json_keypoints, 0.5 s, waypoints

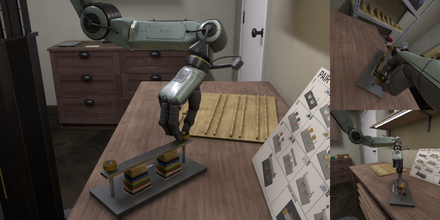R 561 -179 104, 0 -1 -100, -58 -81 0, 17, tips 10 37 147, 31 77 150, 7 69 146, -14 52 67. Base. Camera 737 -924 452, -27 90 -35, 96 28 -2
{"arm": {"points": [560.7, -178.2, 224.5, 571.3, -163.8, 104.4, 549.9, -193.8, 104.5], "thumb": [9.6, 36.8, 147.1], "index": [31.2, 77.1, 150.3], "middle": [6.8, 68.5, 146.5], "ring": [-13.7, 51.8, 67.1]}, "base": [0.0, 0.0, 0.000]}

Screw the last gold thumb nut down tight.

{"arm": {"points": [562.8, -180.1, 224.7, 582.1, -153.5, 104.7, 544.2, -207.0, 104.7], "thumb": [19.5, 23.1, 148.2], "index": [31.2, 87.5, 150.3], "middle": [8.2, 88.2, 149.8], "ring": [-13.6, 48.7, 78.6]}, "base": [-0.1, 0.0, 0.000]}
